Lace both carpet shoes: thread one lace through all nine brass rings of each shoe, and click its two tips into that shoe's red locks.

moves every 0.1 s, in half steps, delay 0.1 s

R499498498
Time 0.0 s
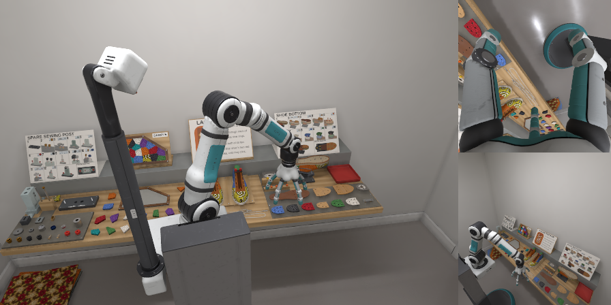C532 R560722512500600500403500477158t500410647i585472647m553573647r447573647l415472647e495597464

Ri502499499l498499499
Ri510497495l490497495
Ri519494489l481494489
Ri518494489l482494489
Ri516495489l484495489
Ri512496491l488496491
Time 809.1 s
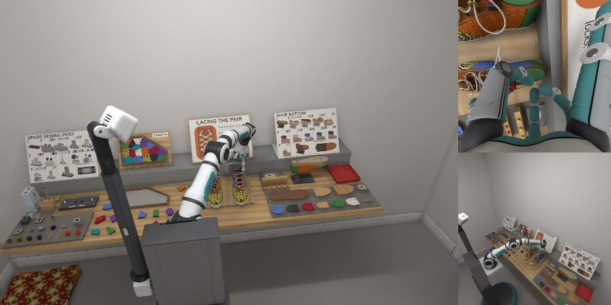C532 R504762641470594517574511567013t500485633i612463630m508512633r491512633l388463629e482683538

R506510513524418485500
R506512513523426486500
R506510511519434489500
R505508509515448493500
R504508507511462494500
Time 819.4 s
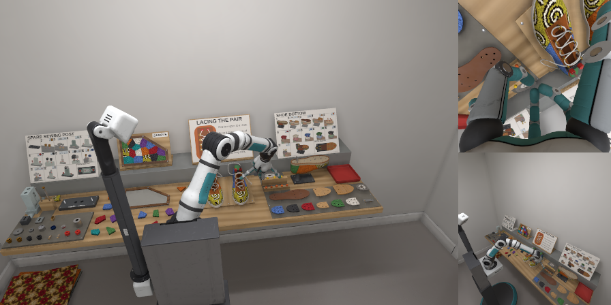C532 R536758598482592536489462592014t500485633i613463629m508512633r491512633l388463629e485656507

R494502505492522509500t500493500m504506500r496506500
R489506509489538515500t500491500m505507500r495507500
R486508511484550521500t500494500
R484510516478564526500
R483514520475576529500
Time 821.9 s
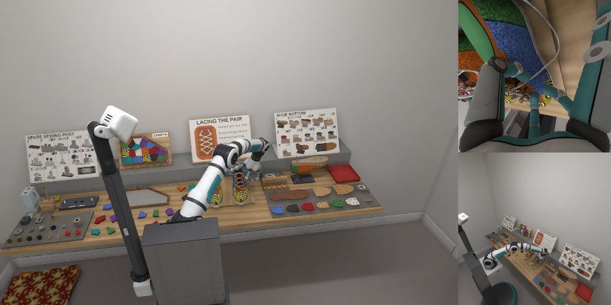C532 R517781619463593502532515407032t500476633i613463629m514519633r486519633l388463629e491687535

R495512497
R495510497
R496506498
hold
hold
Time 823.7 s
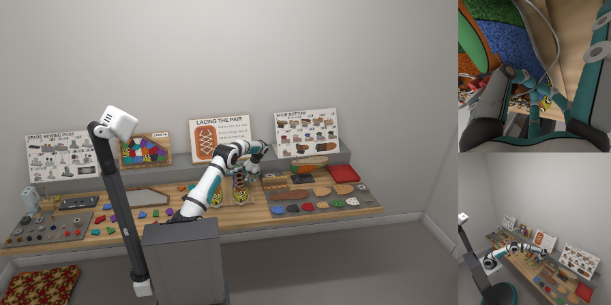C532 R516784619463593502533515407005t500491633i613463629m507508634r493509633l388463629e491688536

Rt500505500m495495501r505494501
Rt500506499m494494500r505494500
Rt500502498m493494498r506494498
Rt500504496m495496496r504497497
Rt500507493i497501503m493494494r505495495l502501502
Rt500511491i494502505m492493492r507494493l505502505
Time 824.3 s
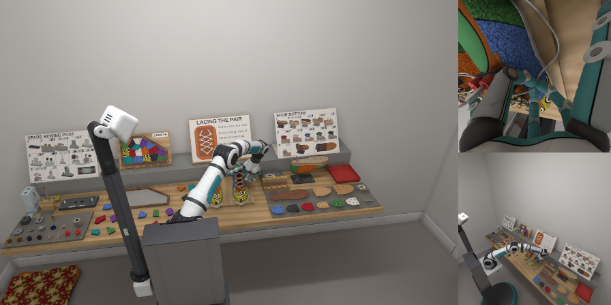C532 R517784619463593502533515407000t500492636i613463629m506504637r495504636l388463629e491688536

Ri494502505m492492492r507493493l506502505
Ri494502505l506502505
Ri494502505l506502505
Ri494502505l506502505
Ri494502504l506502505
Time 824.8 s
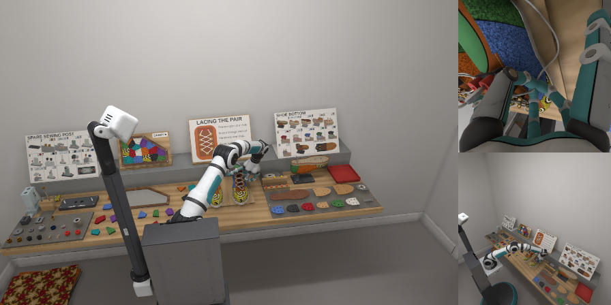C532 R517784619463593502533515407000t500494634i605466636m506504636r495503636l395466636e491688536

Ri495502503l504501503
Ri496501502
Ri495502503
Ri494502503
hold
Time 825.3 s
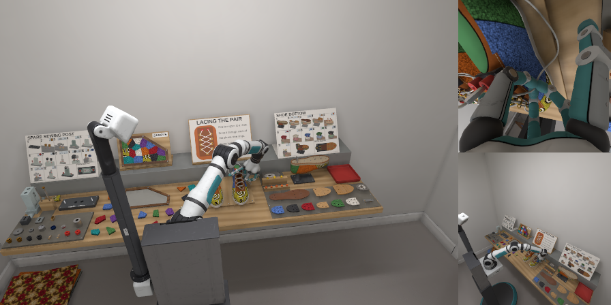C532 R517784619463593502533515407000t500494634i595469643m506504636r495503636l400467640e491688536

Rt500507494i499500501m493495494r505496495l499500499
Rt500496498i509497495m500504497r499505498l496499497
Rt500485499i513496492m507513499r492514500l492497494
Rt500484500i513496491m508516498r491516499l491497493
Rt500484500i510497492m508514498r490515501
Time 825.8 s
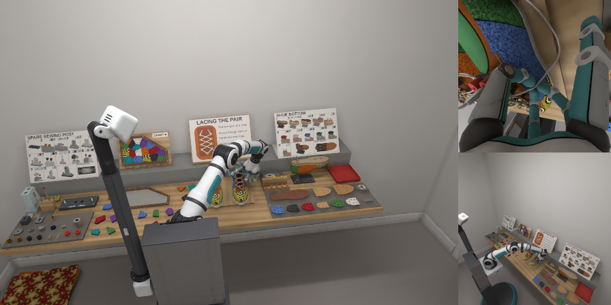C532 R516784619463593502533515407019t500482633i604466637m511514634r491513633l396466637e491688536

Rt500492499i507497494m505507498r492511498
Rr494507499l496499497
Ri504499496l496499497
Ri503499497r500500501l496499496
Ri503499497r501498500l496499496
Rr502497500
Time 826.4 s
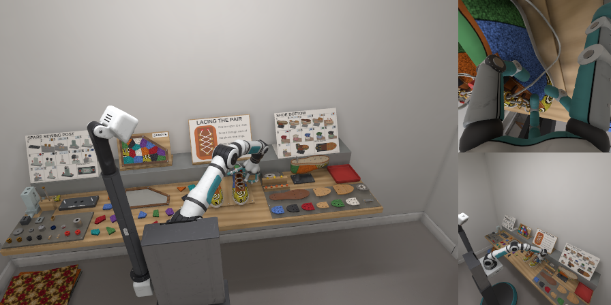C532 R516784619463593502533515407038t500474632i610464632m515521632r483523632l392465633e491688536

Rr501498500l496499496
hold
hold
R500500497499500496500l494498494
R502500496496500493500
R499500496498498491500l496498496
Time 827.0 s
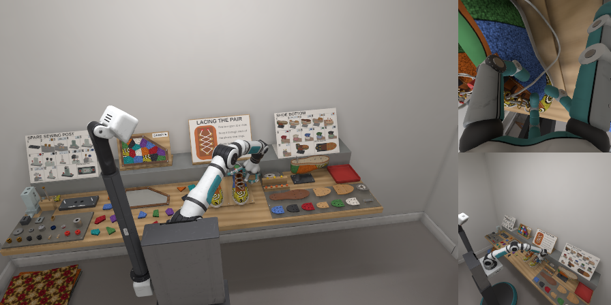C532 R517784619464593502533515407036t500474632i612464630m515521632r485521632l391465633e491687536

R499502496498498491500l496498496
R499502496497500490500
R500502497497500490500
R500502497498500491500
R501502494496500493500
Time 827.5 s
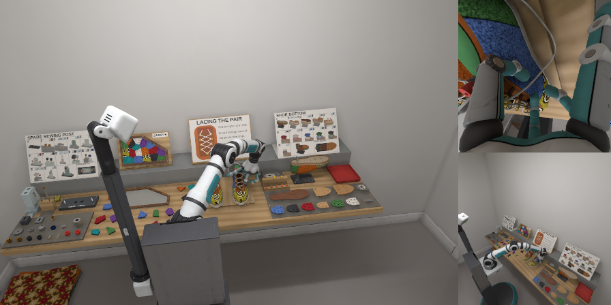C532 R517785618472596499535509407036t500473632i612464630m515521632r485521632l388463630e488686537

R501502492498500494500r500501501
R501504489
R501502486l499500499
R500502484r499501501
R501502486
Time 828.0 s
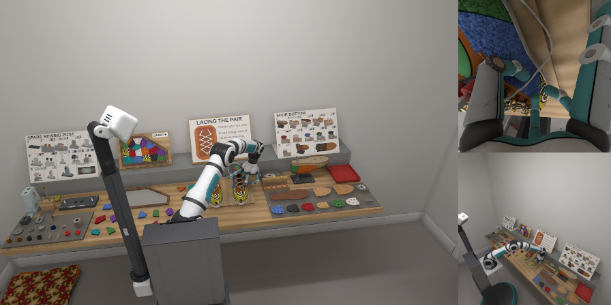C532 R518786616475597497535506406036t500474632i612464630m515521632r485521632l388463630e488684536

R501504486r499500501
hold
Rt500501501
Rr499500501
Rr498500501
hold
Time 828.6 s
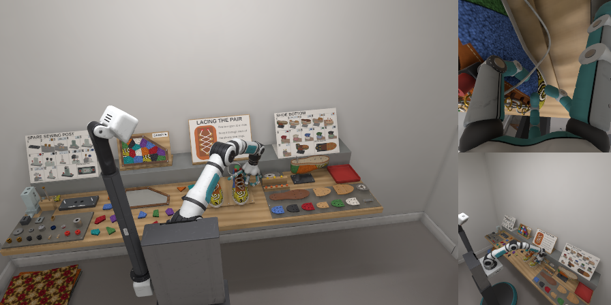C532 R519787614475597497535506406036t500474633i612464630m515521632r485521633l389464631e488683535

hold
R499496496
R501494494500500497500t500502499i501500499m499499500r500498500
R501496494t500505500m497496500r503496500
hold
R500498497t500504500m497496500r504496500
Rt500505500m497496500r503496500
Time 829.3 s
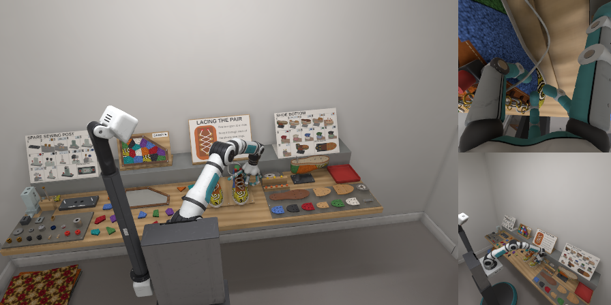C532 R519787613477597497535506406026t500479633i611464631m513517633r488517633l389464631e488682535

Rt500505500m497496500r503496500
Rt500505500m497496500r503495500
Rt500505500m497496500r503495500
Rt500505500m497496500r503495500
Rt500505500m497496500r504495500
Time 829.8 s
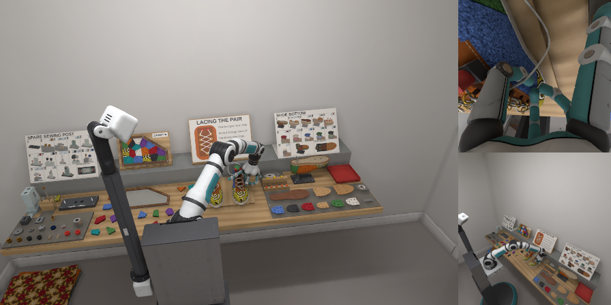C532 R519787613477597497535506406011t500487633i611464631m509511633r492510633l389464631e488682535

Rt500505500m497496500r504495500
Rt500505500m497496500r504495500
Rt500505500m496496500r505494501
Rt500505500m495495501r505494500
Rt500506499m494494500r506494498
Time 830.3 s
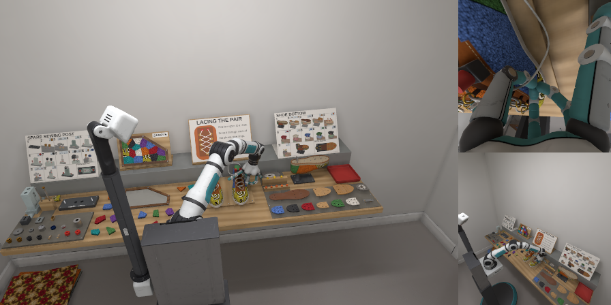C532 R519787613477597497535506406000t500493634i611464631m507507635r495505636l389464631e488682535

Rt500507499m493494498
Rt500504496m495497496r504496496
Rt500508492i500500499m492493493r507493492l501500500
Rt500511489i497501503m490490490r509490489l503501503
Rt500513489i494502505m489489490r510489489l506502505
Rt500512489i494502505r510489489l506502505
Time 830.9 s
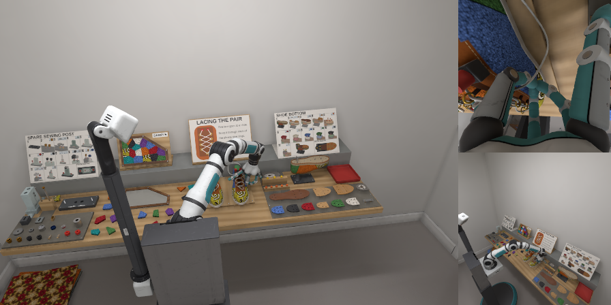C532 R519787613477597497535506406000t500495635i608465634m506504637r495504637l392465634e488682535

Ri495502504l506502504
Ri495502504l505502504
Rl504501503
Rl505502503
Rl502501502
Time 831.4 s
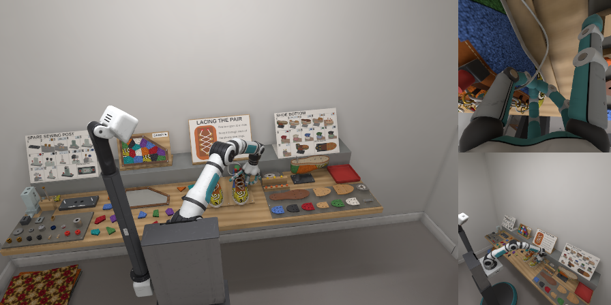C532 R519787613476597497535506407000t500495635i601468640m506504637r495504637l399467639e488682535

R499498498500500500500l502501501
Ri499500500l504501502
Rl504501502
Rl505501503
Ri496501502l506501503
Ri494502503
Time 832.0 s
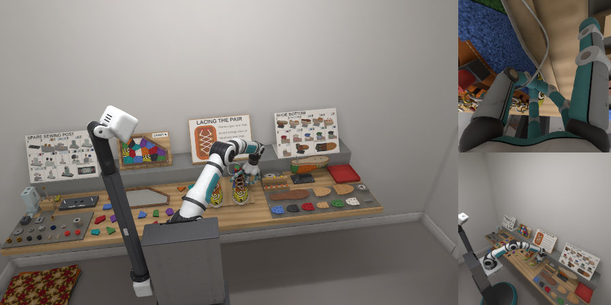C532 R519787613476597497535506407000t500495635i599468640m506504637r495504637l403469641e488682535

Ri494502503
Ri495502503l505501503
Ri495502502l505502503
hold
R499500498l504501502
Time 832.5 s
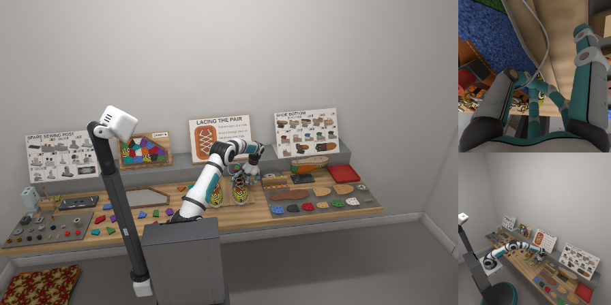C532 R519787613476597497535506407000t500495635i591471644m506504637r495504637l405470642e488682535

hold
Rl504501502
Rl505501502
hold
Rl505501502
hold
R504494499
R508488501501498502500
R510482500503490500500
R507478496504482499500
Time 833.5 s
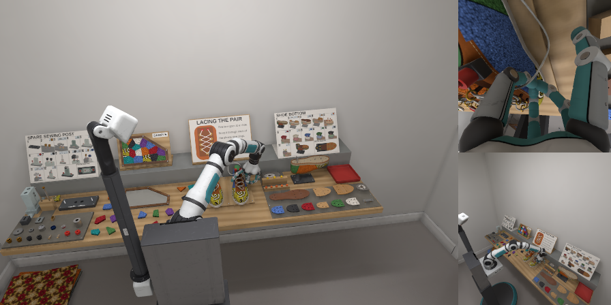C532 R520785614476597497537507407000t500495635i589471645m506504637r495504637l408471643e488683535

R505474496504472499500
R502474493504466499500l501500501
R502474493506466498500
R502472493506466498500
R501472494505464496500
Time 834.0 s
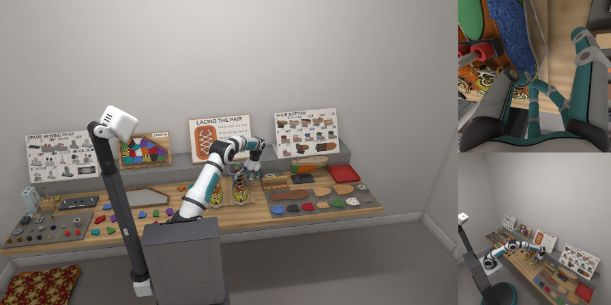C532 R521779613479598496561510421000t500495635i589471645m506504637r495504637l411471645e488680533

R502474499505464496500
R503476510501470489500
R508476525499474480500
R508478535497476474500
R509480539494478471500
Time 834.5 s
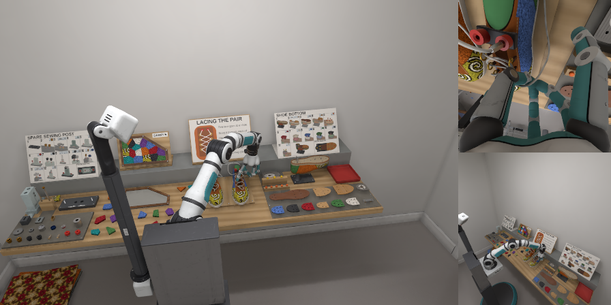C532 R523773616491599492582503442000t500495635i589471645m506504637r495504637l411471645e485679534

R506480542493480470500
R504480543493480470500
R498480541494480468500
R486478540496482467500
R478474536497482468500
